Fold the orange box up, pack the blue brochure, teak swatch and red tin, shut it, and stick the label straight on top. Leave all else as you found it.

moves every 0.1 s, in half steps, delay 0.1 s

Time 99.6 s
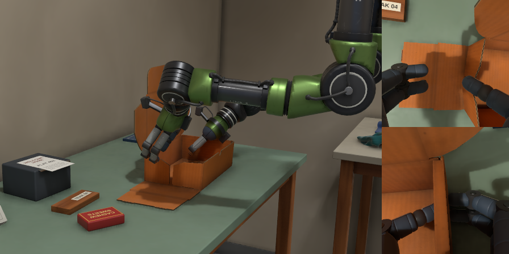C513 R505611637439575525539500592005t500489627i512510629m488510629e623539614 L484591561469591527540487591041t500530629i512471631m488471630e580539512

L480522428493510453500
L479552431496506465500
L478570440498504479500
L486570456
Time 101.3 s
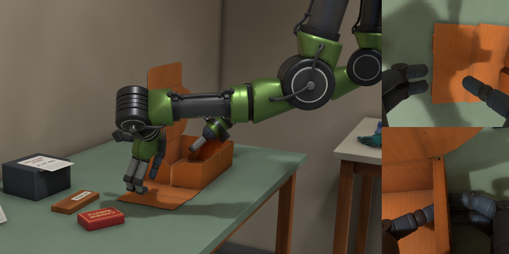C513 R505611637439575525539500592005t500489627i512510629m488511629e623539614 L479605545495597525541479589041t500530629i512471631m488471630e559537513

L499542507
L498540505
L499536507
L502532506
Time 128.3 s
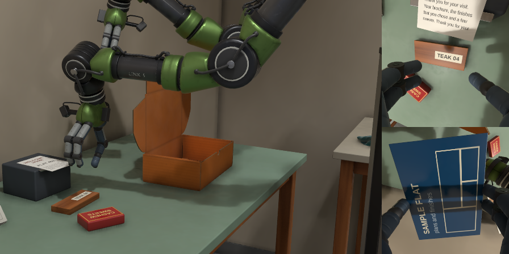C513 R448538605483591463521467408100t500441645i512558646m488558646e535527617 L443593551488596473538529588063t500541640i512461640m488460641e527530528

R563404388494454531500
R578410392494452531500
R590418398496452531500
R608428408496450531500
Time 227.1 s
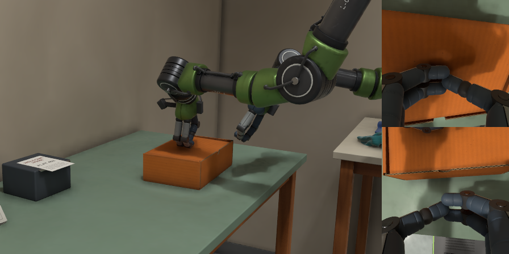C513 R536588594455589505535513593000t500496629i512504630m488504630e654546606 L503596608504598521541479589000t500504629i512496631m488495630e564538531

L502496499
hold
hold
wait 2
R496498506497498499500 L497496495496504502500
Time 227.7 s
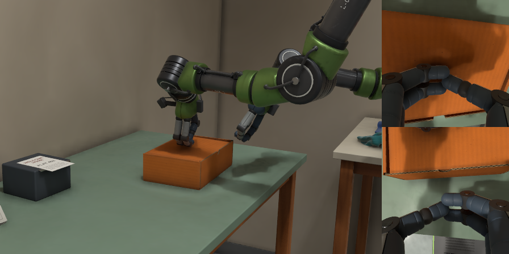C513 R536588594455589505535513593000t500496629i512504630m488504630e654546606 L503595608504598521541479589000t500504629i512496631m488495630e564538531

R474496542487496496500 L470488472483522511500t500501500i500499499m500499500
R447494587474494488500 L438478448466546521500t500507501i500493500m500494501
R426492620465494484500 L415470428454564529500t500513501i500488500m500489501
R417490638460494482500 L403468419449572537500t500513500i500487500m500488500
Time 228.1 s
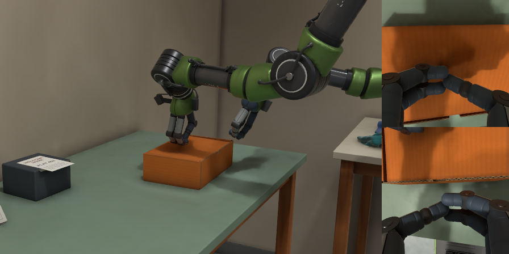C513 R532588602458591497534519592000t500496629i512504630m488504630e649547606 L498593603499599511554491584000t500508629i512493630m488492630e561536532

R414488641457494481500 L403468412452574542500t500509500
R419486641458492483500 L403470410455574549500
R423486632461492484500 L406476406462574553500m500498500
R432486619466494486500 L405484404466574557500
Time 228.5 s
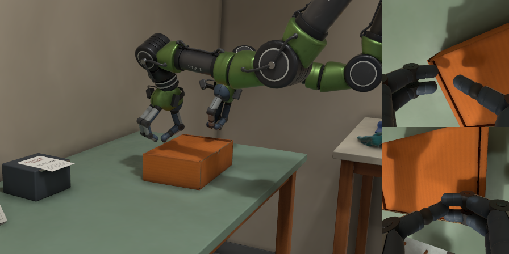C513 R518587624468591473533537587000t500496629i512504630m488504630e624544616 L481589589475596490580526553019t500519630i512482630m488482630e553531537

R448488593477496489500 L404494402472576561500
R463492565486498494500 L404502402478576564500
R481494534 L402512402486576565500
L403520401493576566500
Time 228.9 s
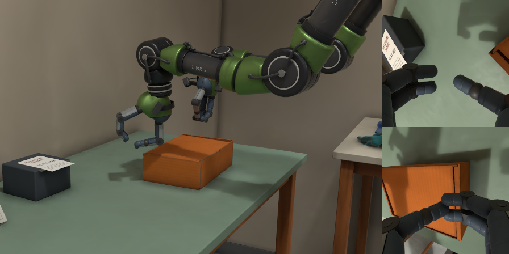C513 R509585639474588460533547582000t500496629i512504630m488504630e605534631 L464588574442581495580559513019t500519630i512482630m488482630e557534532

R499498503 L403526399502576566500
L405530400508574565500
L410530404512568561500
L419528413513556552500
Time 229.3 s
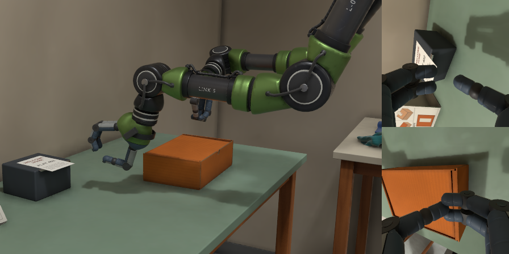C513 R509585639474588460534547582000t500496629i512504630m488504630e603532632 L448592559421556526554583486020t500519630i512482630m488482630e563540520

L440520434510538538500
R502498499 L462510456506522521500
L484504477
L495498489
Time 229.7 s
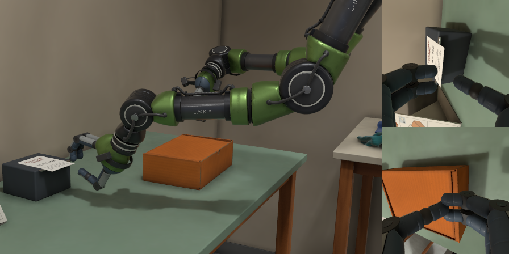C513 R508585639475588460534547582000t500496629i512504630m488504630e602532632 L438595550420539546534592481020t500519630i512482630m488482630e561539514

L500498496501500502500
hold
hold
hold
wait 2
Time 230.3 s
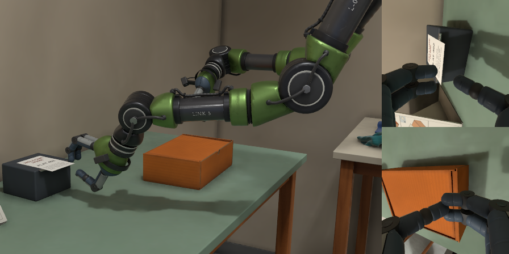C513 R508585639475588460534547582000t500496629i512504630m488504630e603532632 L437595549420538546533593481020t500519630i512482630m488482630e560539513

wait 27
L485506510
L470514520
L459516525
L459514525
L462506523
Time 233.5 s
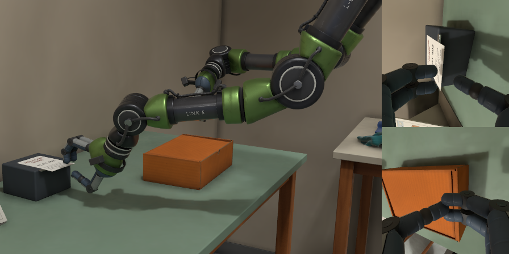C513 R508585639475588460534547582000t500496629i512504630m488504630e603532632 L433597551420538546533593481020t500519630i512482630m488482630e555537515

L468500521
L477498516
L485498510
hold
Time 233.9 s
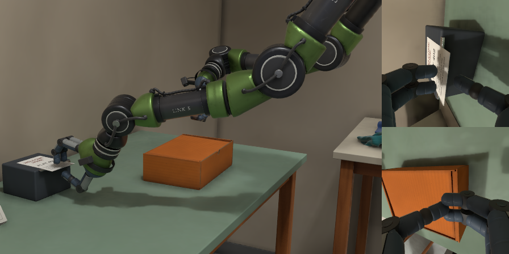C513 R508585639475588460534547582000t500496629i512504630m488504630e603532632 L427598555420538546533593481020t500519630i512482630m488482630e547532517

hold
hold
L502496499
hold
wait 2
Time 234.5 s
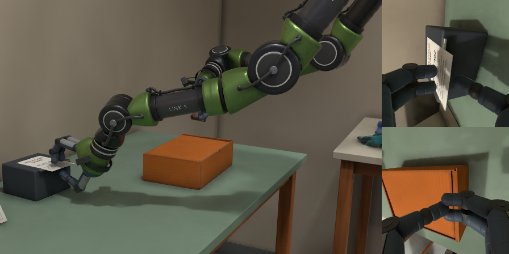C513 R508585639475588460534547582000t500496629i512504630m488504630e603532632 L426598556420538546533593481020t500519630i512482630m488482630e545531517

hold
L504496498
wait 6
Lt500496500i500503500m500503500
Lt500495500i500505500m500505500
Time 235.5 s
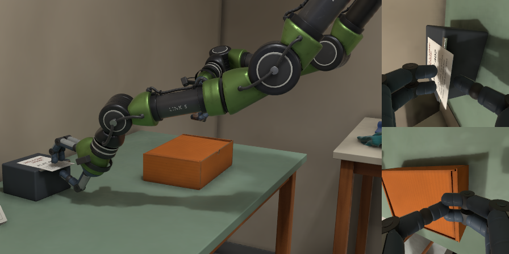C513 R508585639475588460534547582000t500496629i512504630m488504630e603532632 L426598555420538546533593481019t500519630i512482630m488482630e546531517

Lt500495500
Lt500495500i500505500m500505500
Lt500495500i500505500m500505500
Lt500495500i500505500m500505500
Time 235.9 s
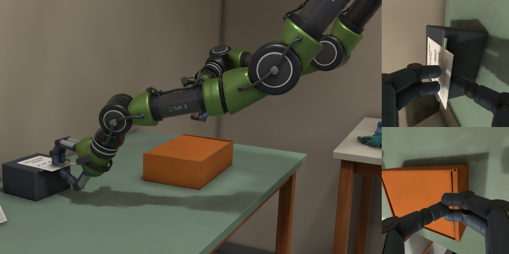C513 R508585639475588460534547582000t500496629i512504630m488504630e603532632 L426598555420538546533593481008t500513630i512487631m488487630e546531517

Lt500495500i500505500m500505500
Lt500495500i500505500m500505500
Lt500499500i500501500m500501500
Lt500498498i500501499m500501499
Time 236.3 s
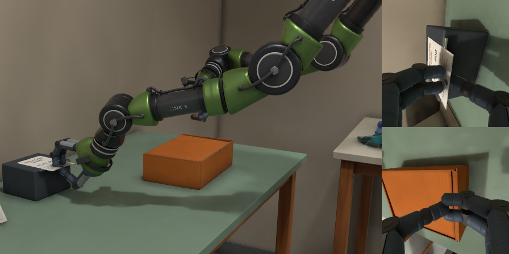C513 R508585639475588460534547582000t500496629i512504630m488504630e603532632 L426598555420538546533593481000t500509631i512491631m488491631e546531517

Lt500496496i500503498m500502498
Lt500495495i500504497m500504497
Lt500495497
Lt500496497
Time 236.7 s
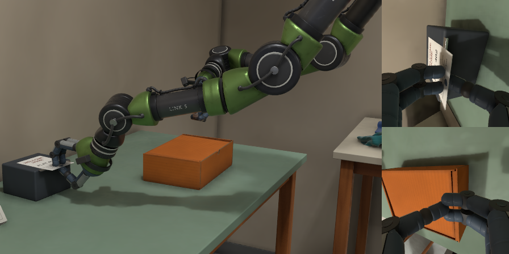C513 R508585639475588460534547582000t500496629i512504630m488504630e603532632 L426598555420537546532593481000t500508629i512491630m488491630e546531517

hold
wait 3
L506486499
L508468498
L513448494
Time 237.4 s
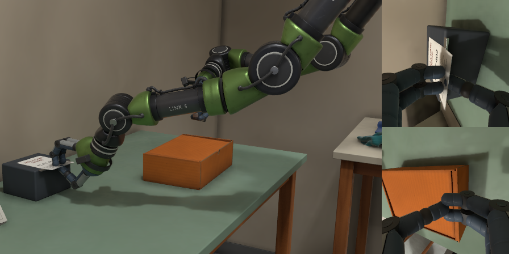C513 R508585639475588460534547582000t500496629i512504630m488504630e603532632 L426597556420537546532593481000t500507629i512491630m488491630e546531517

L518428491i500503499m500503499
L523410488t500497499
L529400490
L547400510
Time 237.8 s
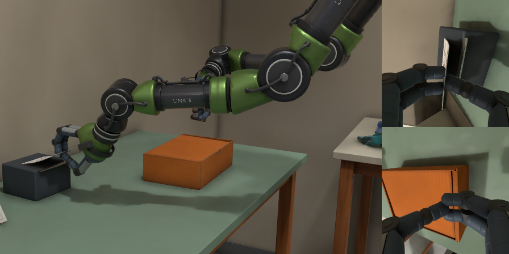C513 R508585639475588460534547582000t500496629i512504630m488504630e603532632 L428588554420538546533593481000t500506628i512493630m488493629e551535516

L568406533500498500500
L592418559
L609426575499496498500
L621438585
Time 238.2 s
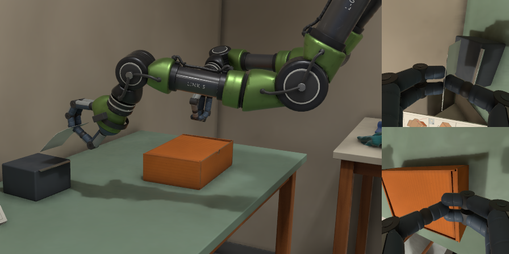C513 R508585639475588460534547582000t500496629i512504630m488504630e603532632 L437573558420538545533592481000t500506628i512493630m488493630e561539516

L625450590499496498500
L629464592499496498500i500504498m500504498
L629476592499496498500
L630486594499496498500
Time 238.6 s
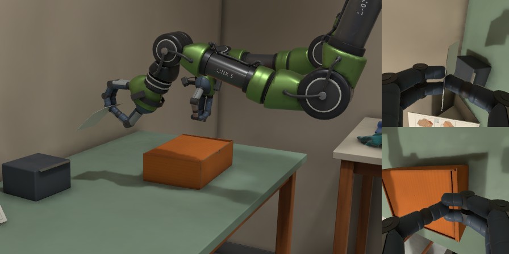C513 R508585639475588460534547582000t500496629i512504630m488504630e602532632 L457564572419540543535592481000t500506628i512493630m488493630e574543518

L630496594
L631506593499496498500
L631514593
L629522592499496498500
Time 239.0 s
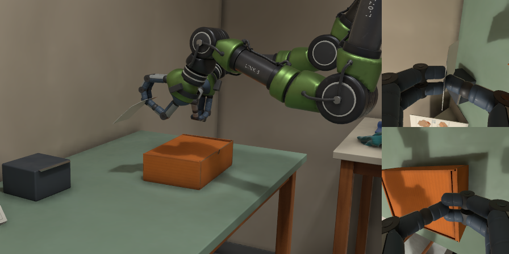C513 R508585639475588460534547582000t500496629i512504630m488504630e602532632 L478563588418541541536591481000t500507628i512493630m488493630e584545517

L626530591
L618536584501496497500
L606538574
L582532557
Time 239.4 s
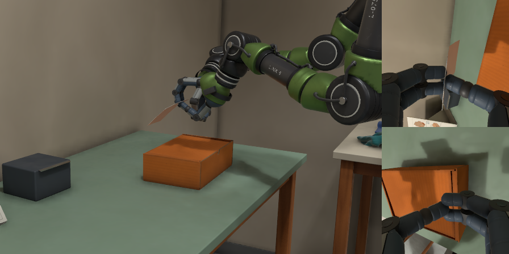C513 R508585640475588460534547582000t500496629i512504630m488504630e602532632 L498567603418542538538591482000t500507628i512493630m488493630e589546517

L558524540
L533514521
hold
L507502501500500500500
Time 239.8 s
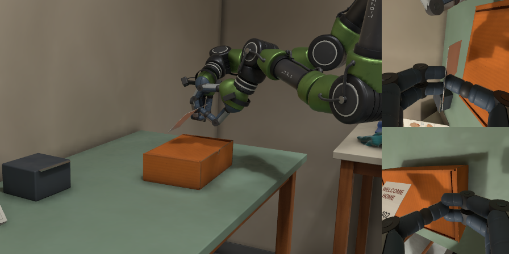C513 R508585640475588460534547582000t500496629i512504630m488504630e602532632 L509572611418542538538591482000t500507628i512493630m488493630e591546518

hold
hold
hold
hold
hold
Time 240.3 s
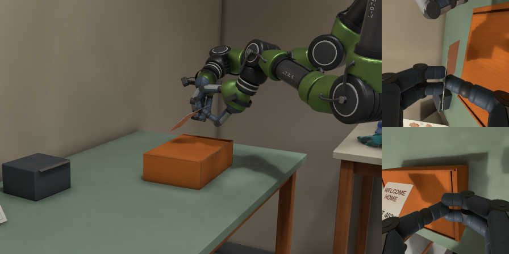C513 R508585640474588460534547582000t500496629i512504630m488504630e602532632 L510572611418542538538591482000t500507628i512493630m488493630e591546518

hold
L499500498
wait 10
Lt500498500
hold
hold
